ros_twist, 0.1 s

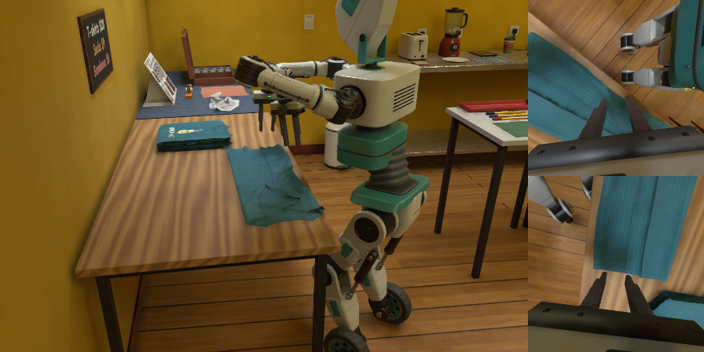R 543 23 105, 4 4 -100, 63 78 6, 42. L 304 152 127, -16 -3 -99, -98 -11 16, 43. Base. Camera -694 1481 734, 60 -69 -41, -76 -65 -2

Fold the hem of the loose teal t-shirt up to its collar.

right_twist: {linear: {x: -0.014, y: -0.016, z: -0.005}, angular: {x: 0.01, y: 0.04, z: -0.49}}
right_gripper: {position: 0.042}
left_twist: {linear: {x: 0.094, y: 0.021, z: 0.006}, angular: {x: 0.07, y: -0.10, z: 0.66}}
left_gripper: {position: 0.043}
cmd_vel: {linear: {x: 0.000, y: 0.000}, angular: {z: 0.00}}
